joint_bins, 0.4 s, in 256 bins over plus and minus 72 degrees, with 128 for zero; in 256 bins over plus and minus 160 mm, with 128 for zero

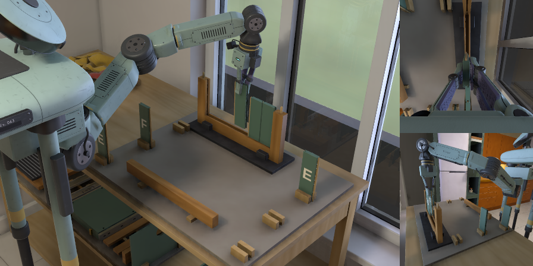R joints -18 117 92 57 72 108 -127, 825 -102 231, -1 14 -99, 100 -3 -1, 11. Torso joints 601. Base. Camera -414 -1135 1036, 61 60 -52, 71 -71 1

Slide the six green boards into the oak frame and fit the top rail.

128 126 129 130 129 126 126 1 128 128 128 128
